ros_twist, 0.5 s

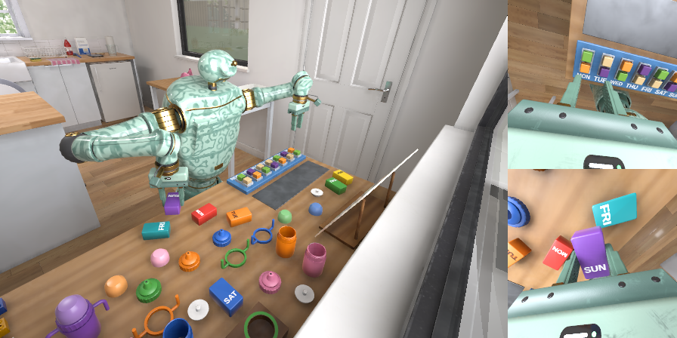R 391 -405 893, 1 -1 -100, -67 -75 0, 44. L 428 273 982, 1 0 -100, -3 -100 0, 39. Base. Camera 991 -730 1411, -54 66 -51, 76 65 4

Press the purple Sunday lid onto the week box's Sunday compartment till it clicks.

right_twist: {linear: {x: 0.015, y: 0.238, z: 0.001}, angular: {x: 0.00, y: 0.01, z: 0.54}}
right_gripper: {position: 0.034}
left_twist: {linear: {x: 0.000, y: 0.000, z: 0.000}, angular: {x: 0.00, y: 0.00, z: 0.00}}
left_gripper: {position: 0.039}
cmd_vel: {linear: {x: 0.000, y: 0.000}, angular: {z: 0.000}}
